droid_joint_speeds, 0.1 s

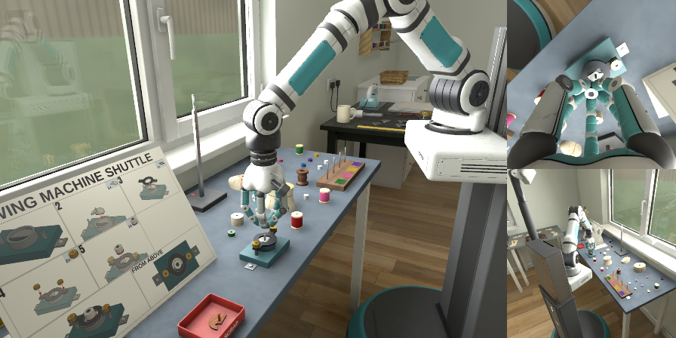R joints -34 41 92 0 47 53, 545 324 84, 0 -1 -100, 95 -33 0, 17, tips 0 -17 146, 15 -5 146, 9 13 146, -10 14 146, -16 -5 147. Torso joints 637. Base. Camera 403 1086 506, 20 -91 -35, -98 -20 -3

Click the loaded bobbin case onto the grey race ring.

[-0.04, 0.06, -0.04, 0.00, -0.02, 0.04, 0.98, 0.000, 0.000, 0.000, 0.000, 0.000, 0.000, 0.000, 0.000, 0.000, 0.000, 0.000, 0.000, 0.000, 0.000, 0.000, 0.000, 0.000, 0.000, 0.00]
